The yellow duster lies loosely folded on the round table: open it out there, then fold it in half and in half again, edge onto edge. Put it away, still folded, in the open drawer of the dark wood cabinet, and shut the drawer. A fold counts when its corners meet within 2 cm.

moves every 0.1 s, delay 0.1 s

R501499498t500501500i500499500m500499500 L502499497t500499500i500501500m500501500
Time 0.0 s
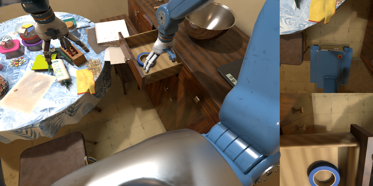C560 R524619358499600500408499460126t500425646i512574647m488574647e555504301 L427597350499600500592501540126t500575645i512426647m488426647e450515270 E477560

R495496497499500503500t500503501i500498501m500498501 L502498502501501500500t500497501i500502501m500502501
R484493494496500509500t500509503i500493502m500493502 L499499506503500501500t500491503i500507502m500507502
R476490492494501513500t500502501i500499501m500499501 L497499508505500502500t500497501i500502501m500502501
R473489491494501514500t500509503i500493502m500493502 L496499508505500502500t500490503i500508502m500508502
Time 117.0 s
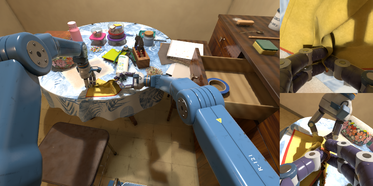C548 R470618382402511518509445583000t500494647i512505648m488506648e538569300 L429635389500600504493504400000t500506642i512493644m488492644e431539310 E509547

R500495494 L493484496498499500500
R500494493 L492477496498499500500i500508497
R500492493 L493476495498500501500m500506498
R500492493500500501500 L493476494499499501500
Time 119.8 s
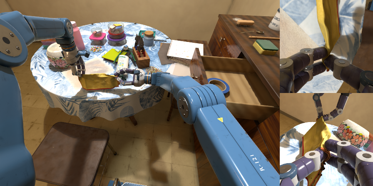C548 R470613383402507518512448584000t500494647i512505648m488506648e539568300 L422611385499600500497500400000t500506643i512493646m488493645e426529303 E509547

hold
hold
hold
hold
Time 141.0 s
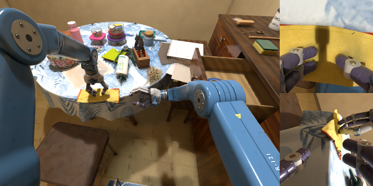C548 R491636364402521506481406528045t500468645i512531646m488531646e549565301 L443634373498600501600502507025t500521645i512479647m488479647e437527304 E509547

Lt500502501
Li500499500m500499500
Lt500502501
hold
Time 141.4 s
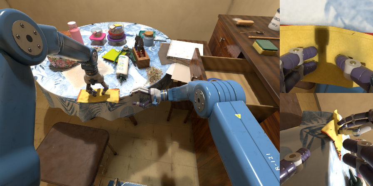C548 R491636364402521506481406528045t500468645i512531646m488531646e549565301 L443634373498600501600502507025t500521645i512479647m488479646e437527304 E509547

hold
Lt500503501
Lm500499501
hold
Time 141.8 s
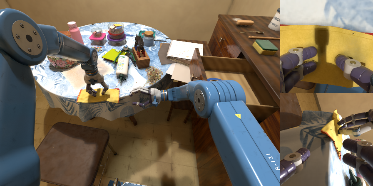C548 R491636364402521506481406528045t500468645i512531646m488531646e549565301 L443634373498600501600502507025t500521645i512479646m488479646e437527304 E509547

hold
Lt500504502
hold
Lt500499500i500502500m500502500
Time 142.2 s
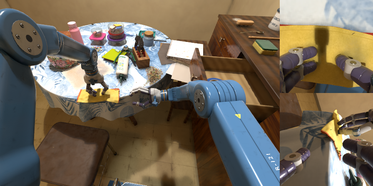C548 R491636364402521506481406528045t500468645i512531646m488531646e549565301 L443634373498600501600502507025t500522645i512479646m488479646e437527304 E509547

Lt500493498i500506498m500506498
Lt500488496i500510497m500510497
Lt500486495i500511496m500511496
Lm500509498
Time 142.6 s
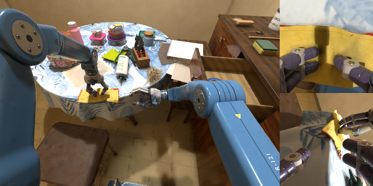C548 R491636364402521506481406528045t500468645i512531646m488531646e549565301 L443635373498600501600502507011t500514643i512485644m488486644e437527304 E509547

L499502498500500501500t500493498i500506499m500506499
Li500504500m500504500
L499501498500500501500t500496499i500504500m500504500
L499501498t500495499i500505499
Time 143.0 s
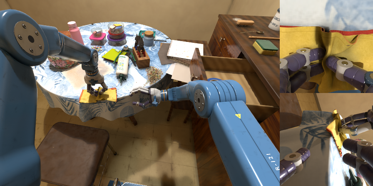C548 R491636364402521506481406528045t500468645i512531646m488531646e549564301 L443635373497600501600503507000t500508641i512491643m488491643e438527304 E509547

Lm500505499
Li500505499
Lt500494498m500506499
Li500506499
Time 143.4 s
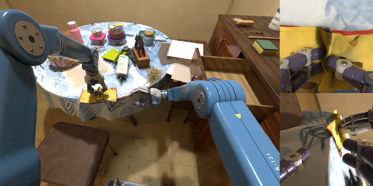C548 R491636364402521506481406528045t500468645i512531646m488531646e549565301 L443635373496600501600504507000t500507642i512491644m488491644e438527304 E509547

Li500506498
Lt500493497m500507498
Li500506498
hold
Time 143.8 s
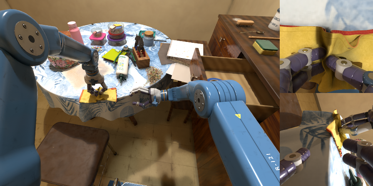C548 R491636364402521506481406528045t500468645i512531646m488531646e549565301 L443635373496600501600504507000t500507642i512492644m488492644e438527304 E509547

hold
hold
hold
Lt500492497
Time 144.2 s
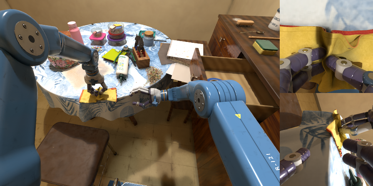C548 R491636364402521506481406528045t500468645i512531646m488531646e549565301 L443635373496600501600504507000t500507642i512492644m488492644e438527304 E509547

hold
Li500507498
Lm500507498
hold
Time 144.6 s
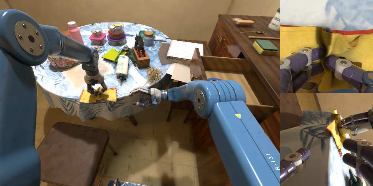C548 R491636364402521506481406528045t500468645i512531646m488531646e549565301 L443635373496600501600504507000t500507642i512492645m488492644e438527304 E509547

Lm500508497
Lt500492496
hold
hold
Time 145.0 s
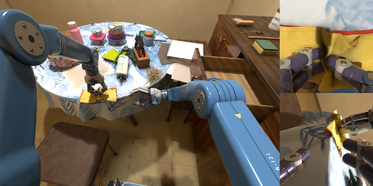C548 R491636364402521506481406528045t500468645i512531646m488531646e549565301 L443635373496600501600504507000t500507643i512492645m488492645e438527304 E509547

hold
hold
hold
hold
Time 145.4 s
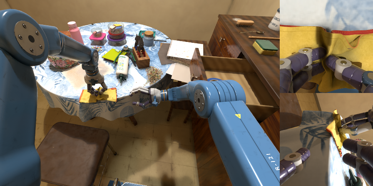C548 R491636364402521506481406528045t500468645i512531646m488531646e549565301 L443635373496600501600504507000t500507643i512492645m488492645e438527304 E509547

hold
hold
hold
hold
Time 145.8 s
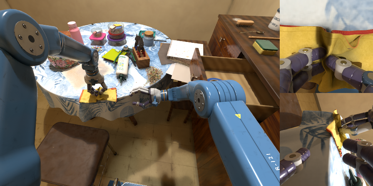C548 R491636364402521506481406528045t500468645i512531646m488531646e549565301 L443635373496600501600504507000t500507643i512492645m488492645e438527304 E509547

hold
hold
hold
hold
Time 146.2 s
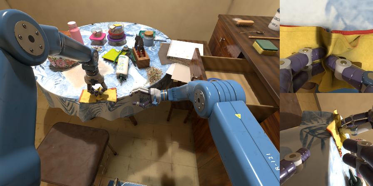C548 R491636364402521506481406528045t500468645i512531646m488531646e549565301 L443635373496600501600504507000t500507643i512492645m488492645e438527304 E509547

hold
hold
hold
hold
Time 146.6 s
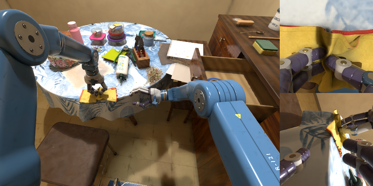C548 R491636364402521506481406528045t500468645i512531646m488531646e549565301 L443635373496600501600504507000t500507643i512492645m488492645e438527304 E509547

hold
hold
hold
hold
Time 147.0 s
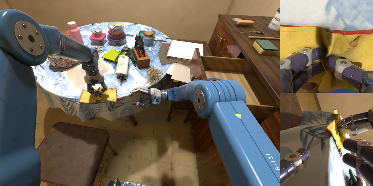C548 R491636364402521506481406528045t500468645i512531646m488531646e549565301 L443635373496600501600504507000t500507643i512492645m488492645e438527304 E509547

hold
hold
hold
hold
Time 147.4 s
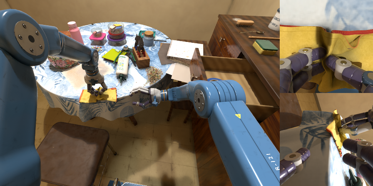C548 R491636364402521506481406528045t500468645i512531646m488531646e549565301 L443635373496600501600504507000t500507643i512492645m488492645e438527304 E509547

hold
hold
hold
L499496498
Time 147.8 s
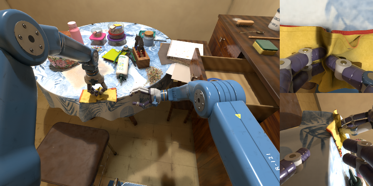C548 R491636364402521506481406528045t500468645i512531646m488531646e549565301 L443635373496600501600504507000t500507643i512492645m488492645e438527304 E509547

L499488498
L498478498i500507497
L497472497500500499500
L496469497t500491496
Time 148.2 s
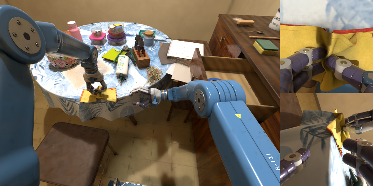C548 R491636364402521506481406528045t500468645i512531646m488531646e549564301 L443629372497600501600503507000t500507643i512492645m488492644e437523300 E509547

L496468498500500499500
L496468499500500499500i500507497
L497469498500500499500
L497469498500500499500
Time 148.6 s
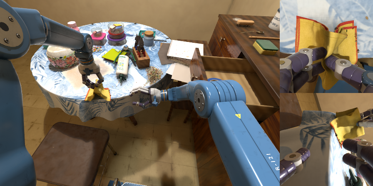C548 R491636364402521506481406528045t500468645i512531646m488531646e549564301 L441616373499600501600501507000t500507643i512492645m488492645e435518296 E509547

L497470498500500499500
L497481498
hold
hold
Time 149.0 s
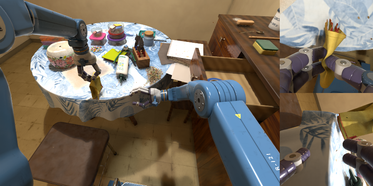C548 R491636364402521506481406528045t500468645i512531646m488531646e549565301 L441606373500600501600500506000t500507643i512492645m488492645e434515293 E509547

hold
hold
hold
hold
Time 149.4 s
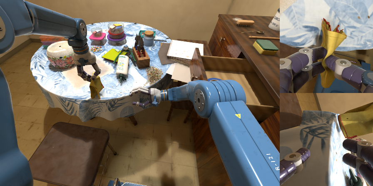C548 R491636364402521506481406528045t500468645i512531646m488531646e549564301 L440607373500600501600500506000t500507643i512492645m488492645e434515293 E509547

hold
hold
hold
hold
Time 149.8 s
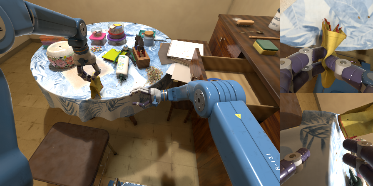C548 R491636364402521506481406528045t500468645i512531646m488531646e549564301 L440607373500600501600500506000t500507643i512492645m488492645e434515293 E509547

hold
hold
hold
hold
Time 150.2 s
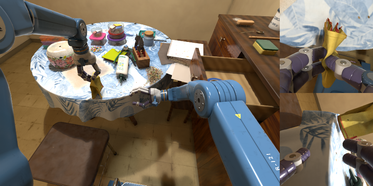C548 R491636364402521506481406528045t500468645i512531646m488531646e549564301 L441607373500600501600500506000t500507643i512492645m488492645e434515293 E509547

hold
hold
hold
hold
